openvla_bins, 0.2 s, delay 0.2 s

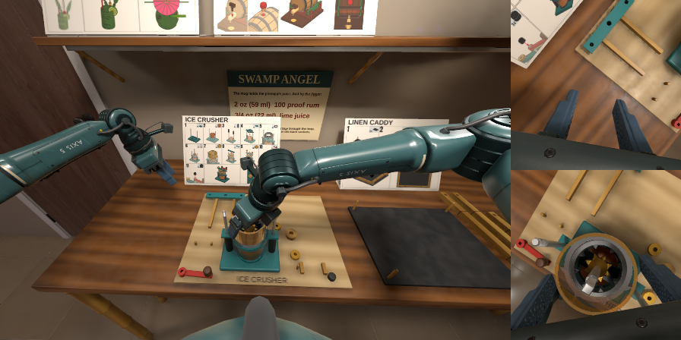R -12 127 459, -24 60 77, 73 -41 54, 102. L -271 20 585, 31 66 68, 42 55 -72, 44. Base. Camera 551, 0 -80 -61

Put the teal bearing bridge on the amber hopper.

136 109 114 128 131 130 227 152 136 148 128 143 140 102 128 128 128
